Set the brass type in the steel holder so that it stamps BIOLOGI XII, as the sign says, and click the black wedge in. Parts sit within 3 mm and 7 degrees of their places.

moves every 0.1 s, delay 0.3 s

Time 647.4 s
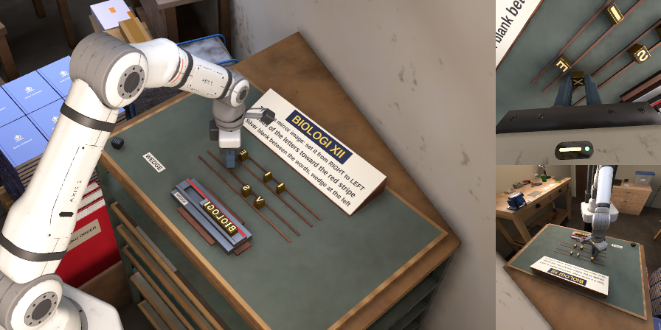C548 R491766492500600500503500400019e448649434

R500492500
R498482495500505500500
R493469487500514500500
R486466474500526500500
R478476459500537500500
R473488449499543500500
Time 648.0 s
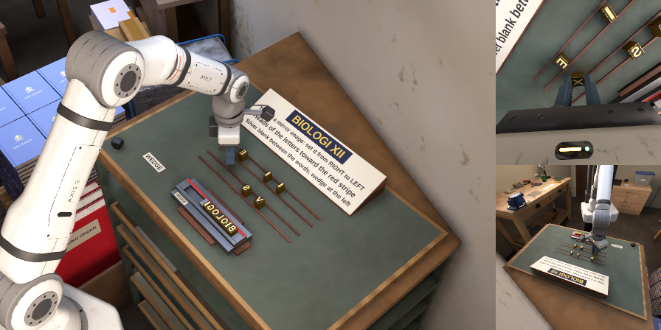C548 R490762491500600500498500400019e447647433

R471494446499545501500
R473497452499539501500
R479502462500526501500
R487506476499513500500
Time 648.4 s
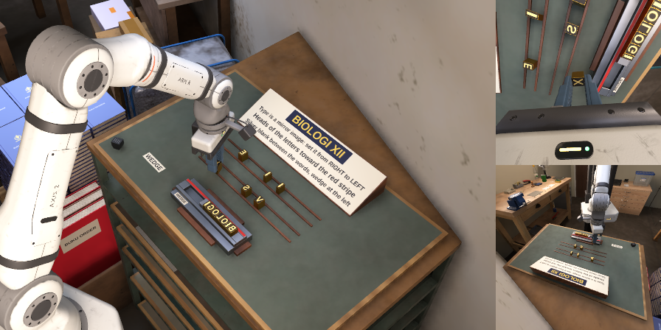C548 R481753474500600500449501414019e438636420

R494508489499505500500
R498506498
R500503500
hold
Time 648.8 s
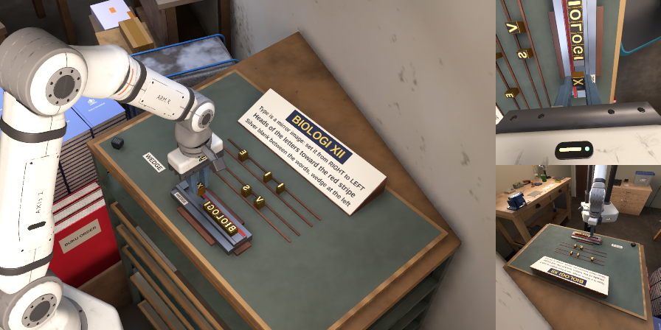C548 R474754460500600500424500435019e432630410

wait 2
R500503500
R500506499
R500508499
R500508499
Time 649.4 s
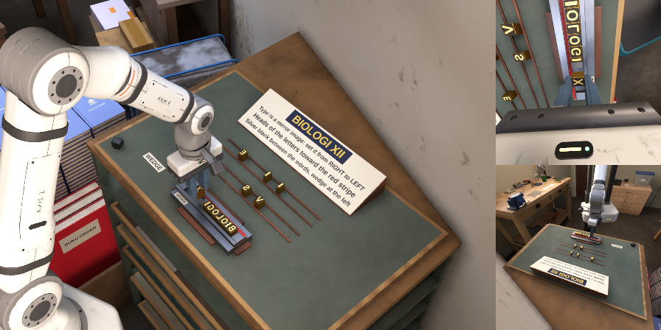C548 R474755460500600500424500435019e432630411

R500508500
R501508500
R501507500
R500506499
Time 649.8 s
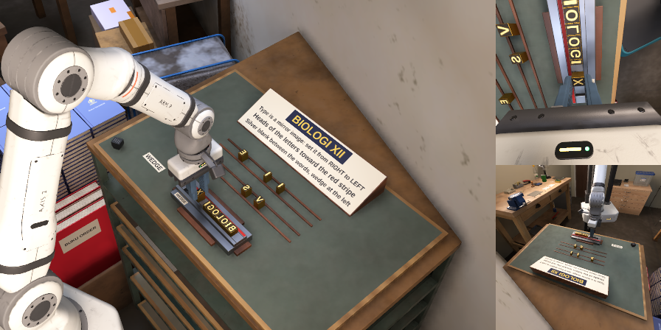C548 R474758460500600500424500435019e434631412

R500504499
R501502499
hold
hold
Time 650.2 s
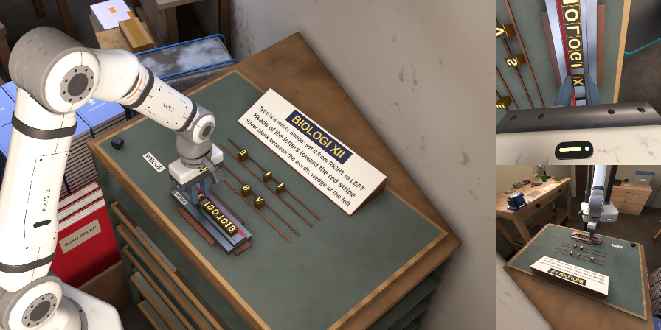C548 R474761460500600500424500435019e435632414

R500501500
hold
R500501500500500500513
hold
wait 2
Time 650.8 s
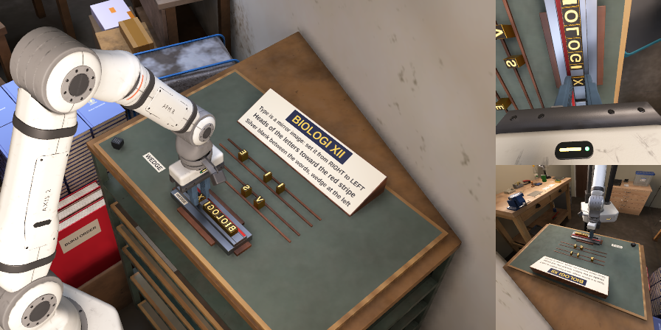C548 R474762460500600500424500435019e435633414

R500499500
R500493500
R503486501
R517479505
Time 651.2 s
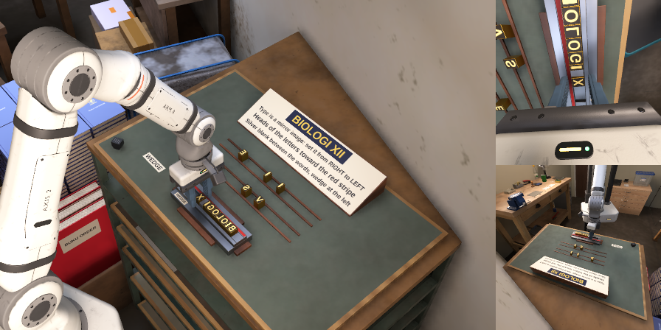C548 R474762460500600500424500435032e436633414

R535478509
R551486514
R560496517
R564502518
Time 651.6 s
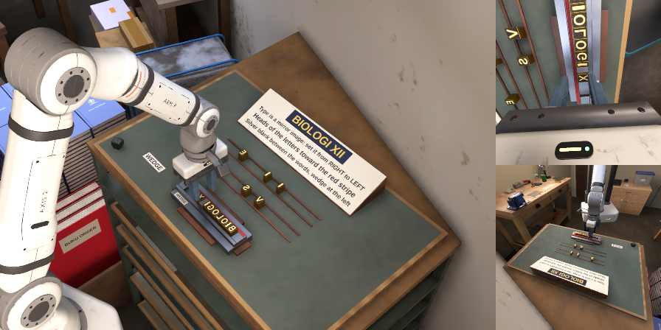C548 R479756461500600500424500435032e435632412

R563504518
R557507516
R548511513
R530512508
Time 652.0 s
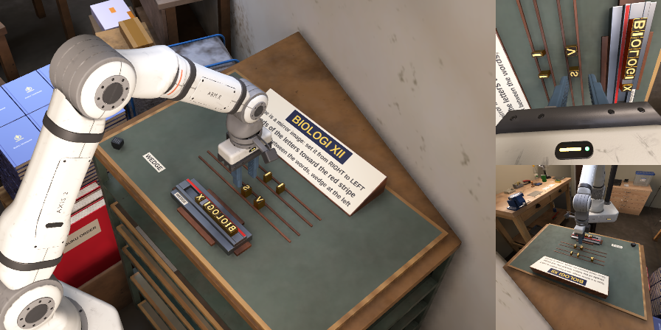C548 R503754468499600500424499435032e446638417

R512511503
hold
R499502500
hold
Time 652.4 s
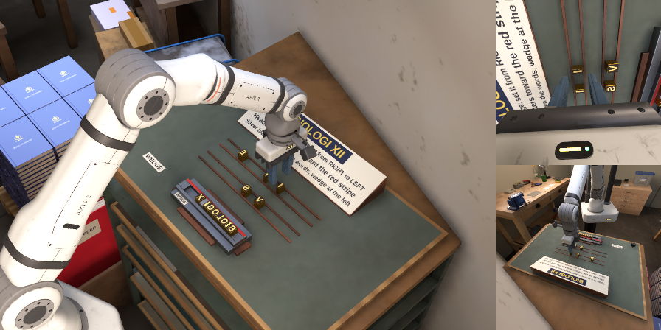C548 R519758473499600500424499435032e459649423

hold
R499505500
R499510500
R499515500
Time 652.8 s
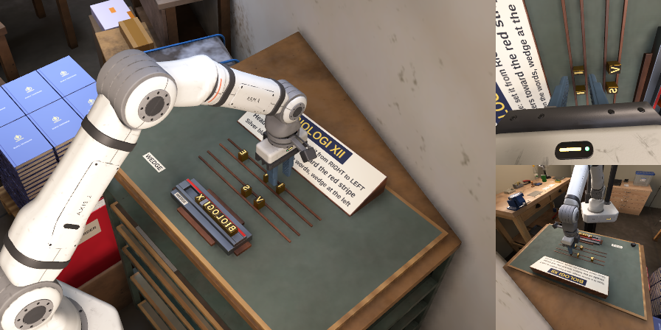C548 R519759473500600500424500435032e460650424

R500515500
R500512500
R500507500
R500503499
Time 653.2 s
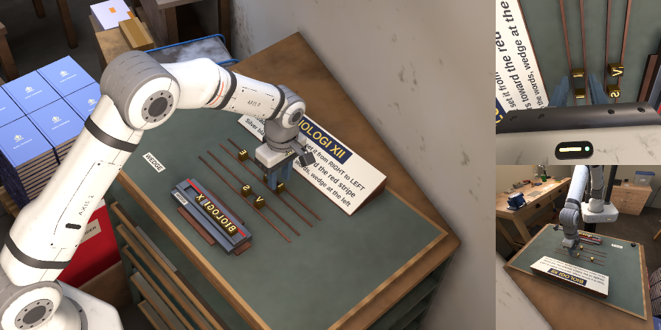C548 R519764473500600500424500435032e460651425

hold
hold
hold
R500500500500500500468
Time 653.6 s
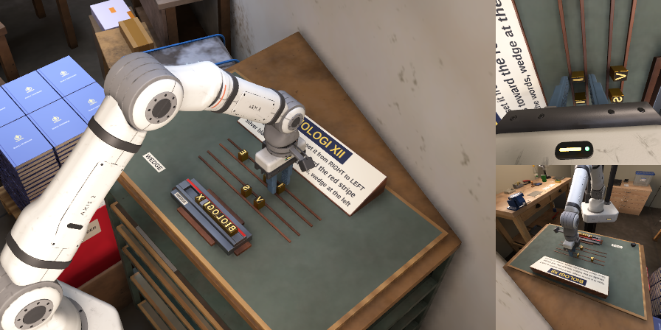C548 R519766473500600500424500435032e462652426

hold
hold
hold
hold
hold
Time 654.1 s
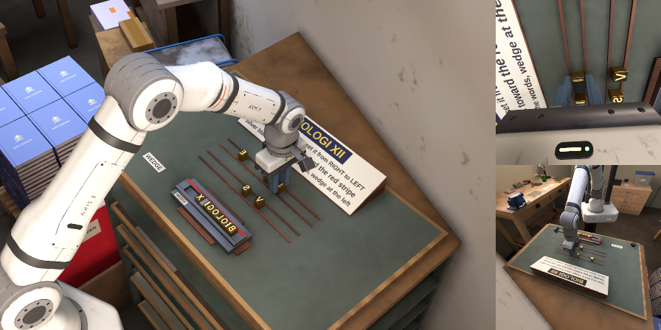C548 R519766473500600500424500435020e462653425

R500498500
R500494500
R498488500
R490475498
R479466496
R462471493
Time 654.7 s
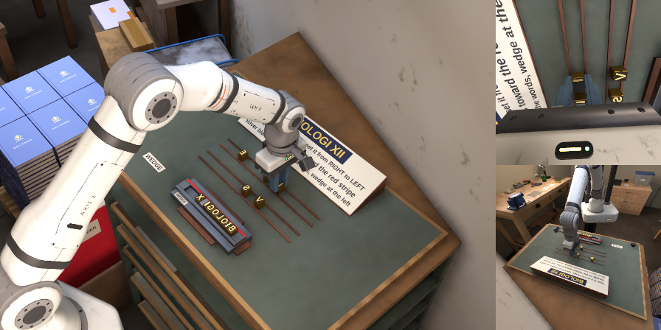C548 R519766473500600500424500435019e461652425

R448484490
R440493489
R438495488
R439496488
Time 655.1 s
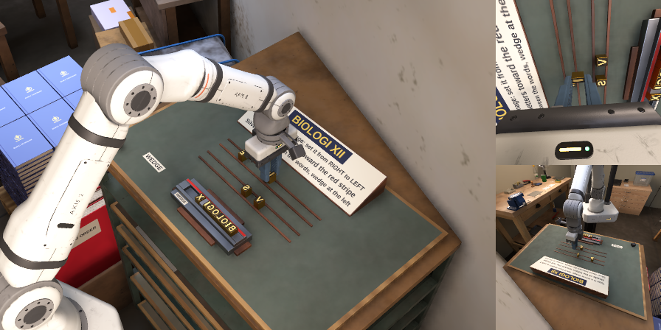C548 R511755471500600500424500435019e453644421

R442497489
R452501491
R465505493
R482508497
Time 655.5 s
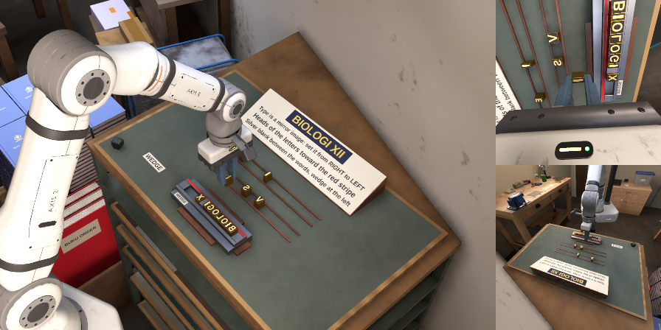C548 R486753466501600500424500435019e438634415

R494507499
R499504500
hold
R500500500
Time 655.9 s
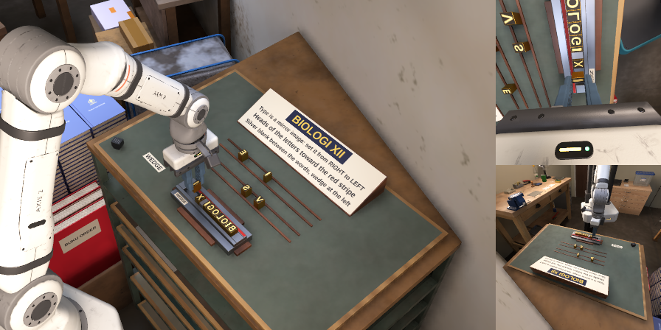C548 R471754463500600500424500435019e431630412

hold
hold
R501503500
R501506499
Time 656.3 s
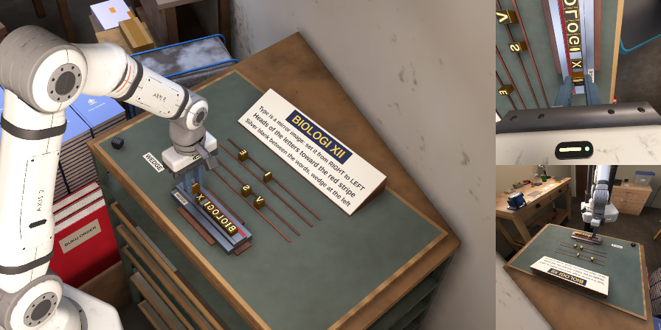C548 R471755463500600500424500435019e431631412

R501508500
R500508500
R499508500
R500508499
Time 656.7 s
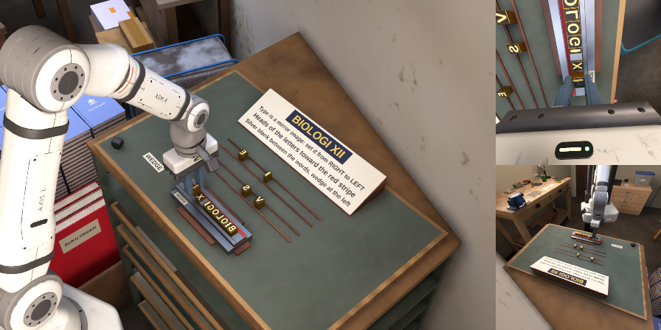C548 R471757463500600500424500435019e432631413

R501507499
R501506499
R500504499
R500503499
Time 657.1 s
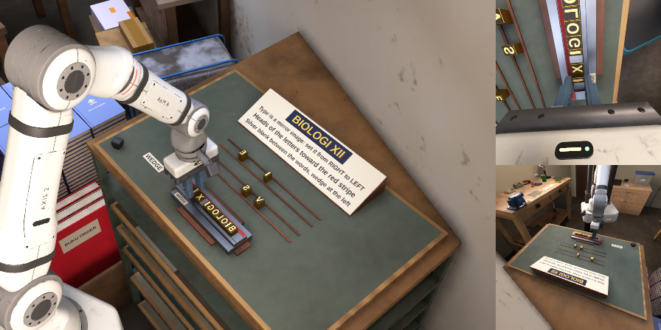C548 R471760463500600500424500435019e433632415

hold
hold
R500500500500500500513
hold
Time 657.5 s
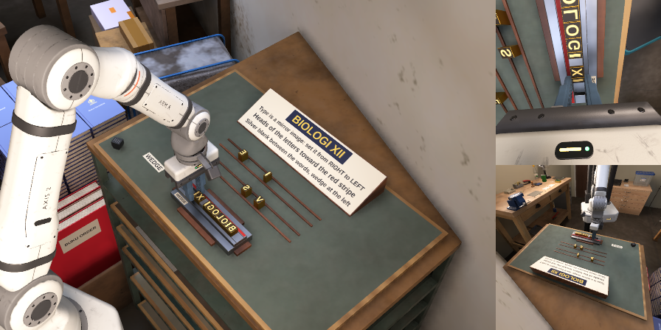C548 R472762463500600500424500435019e434633416

hold
hold
hold
hold
R500499500
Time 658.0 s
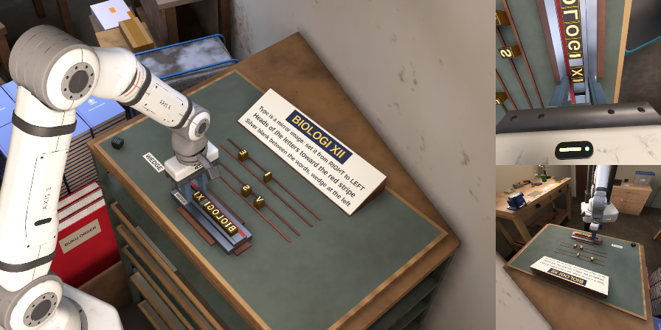C548 R472762463500600500424500435032e434633416

R500494500
R503487501
R515480507
R531477514
R546485521
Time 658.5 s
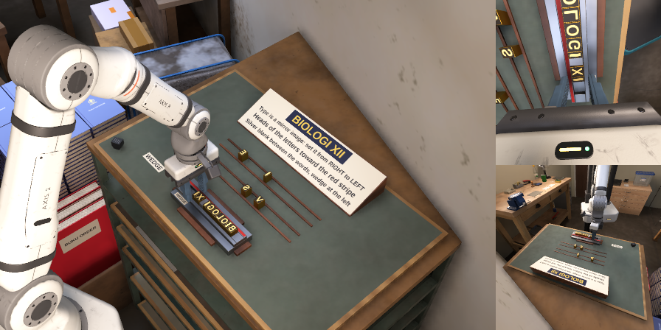C548 R472761463500600500424500435032e434633415

R554496524
R558503526
R557504526
R552506523
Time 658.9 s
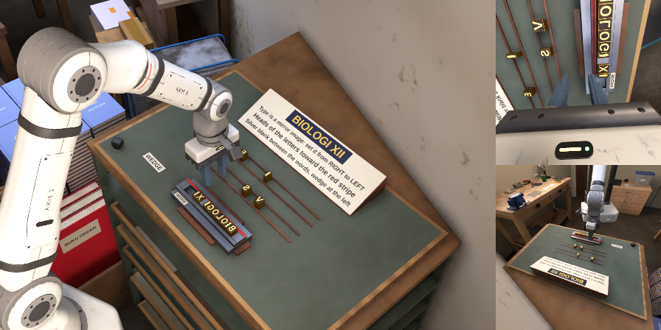C548 R485754469500600500424500435032e437634415

R543510519
R526512511
R510511504
R500506500
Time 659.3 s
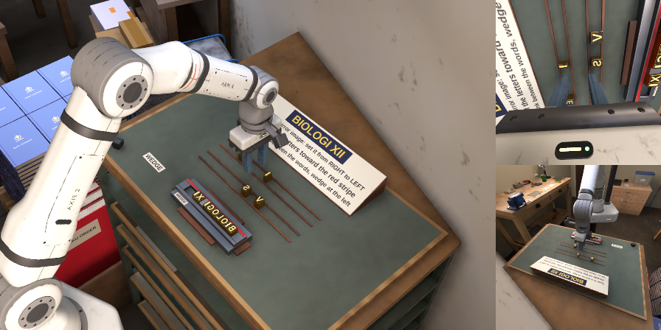C548 R507756479499600499424499435032e451645424

hold
hold
hold
R500504500
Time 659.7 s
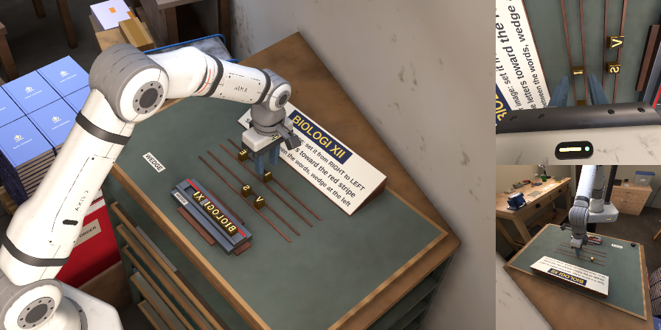C548 R512759481500600500424500435032e456650428

R500509500
R500514500
R500515500
R500512500
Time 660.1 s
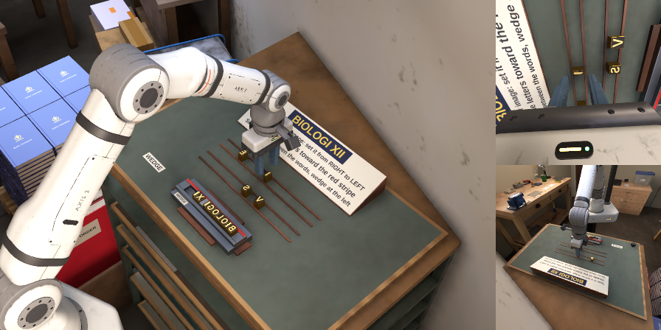C548 R512760481500600500424500435032e456650428

R500508500
hold
hold
hold
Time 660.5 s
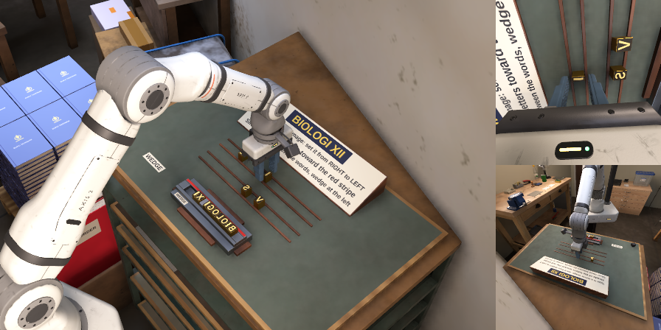C548 R512766482500600500424500435032e458652429

hold
R500500500500500500468
hold
hold
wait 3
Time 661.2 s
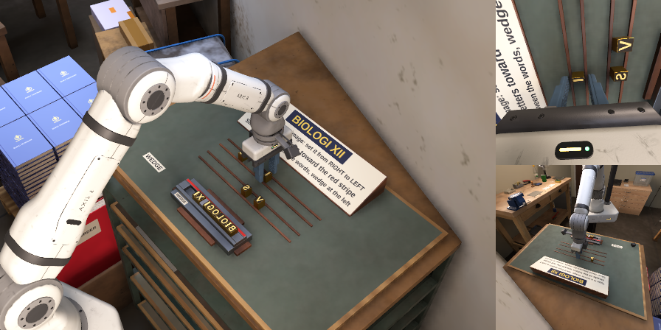C548 R512766482500600500424500435031e458653430

R500499500
R500495500
R499488499
R492475497
R483467493
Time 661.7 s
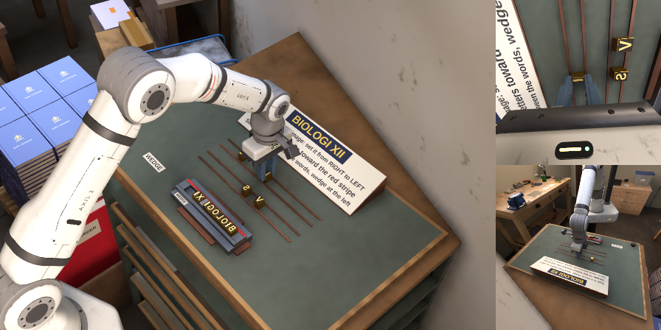C548 R512766482500600500424500435019e458653430

R467471488
R453483482
R446492479
R445495479
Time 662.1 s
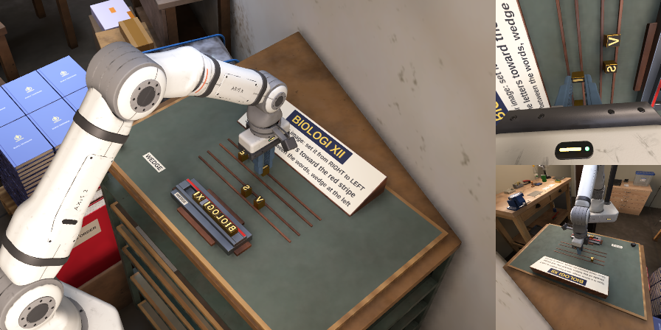C548 R509758480500600500424500435019e454647426

R446496479
R448497481
R458501484
R470506488
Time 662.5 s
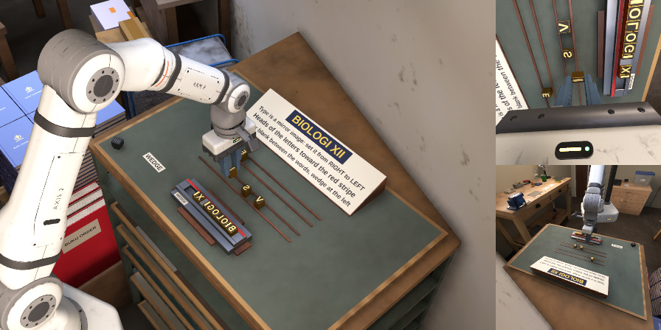C548 R489753472500600500424500435019e441636418

R484508494
R494507498
hold
hold
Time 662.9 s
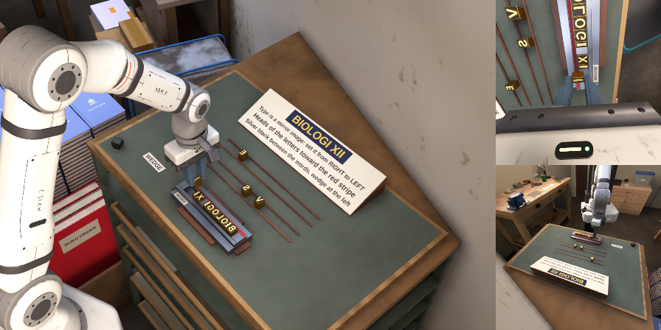C548 R471754465500600500424500435019e431631412

hold
hold
R501503500
R501507500
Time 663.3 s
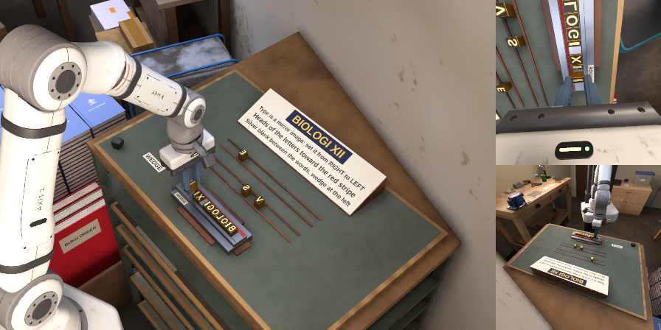C548 R470755465500600500424500435019e431631413

R500509500
R500508501
R500507500
R500508500
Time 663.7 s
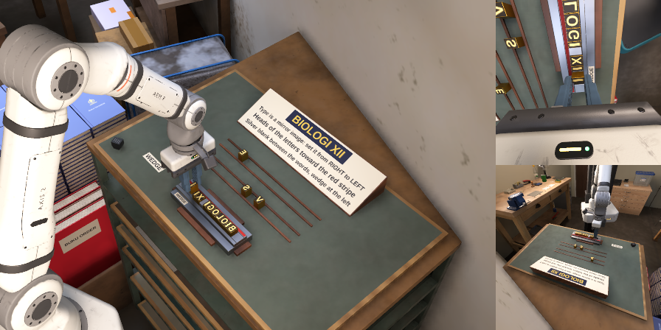C548 R470757465500600500424500435019e432631414

R501507499
R501506499
R501504499
R501503499
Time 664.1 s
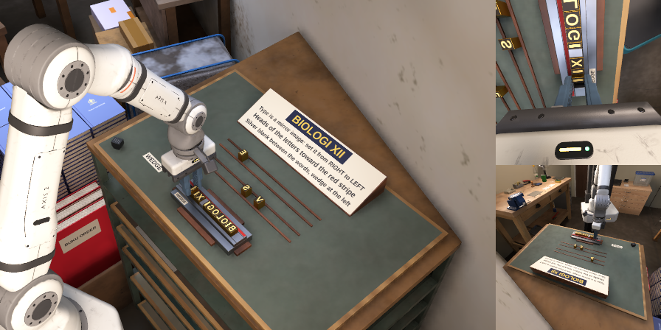C548 R470761465500600500424500435019e433632416

hold
hold
R500501500500500500513
hold
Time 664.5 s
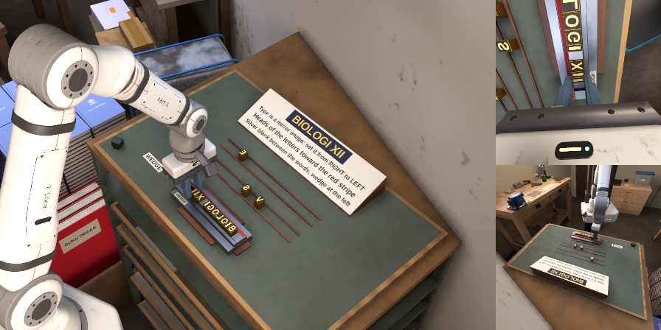C548 R470762465500600500424500435019e434633417

hold
hold
hold
hold
R500496500
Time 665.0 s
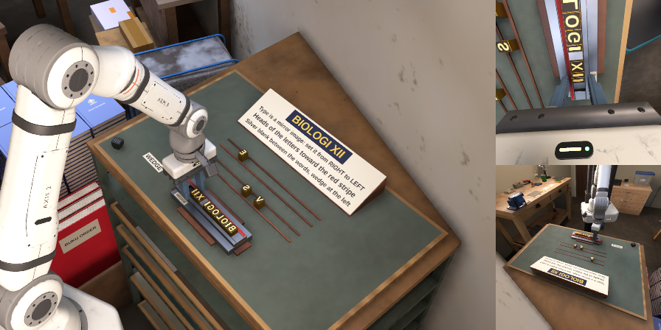C548 R470762465500600500424500435032e434633417

R500491500
R494483505500499500500
R483477514500497500500
R471479526500494500500
R461489534500490500500
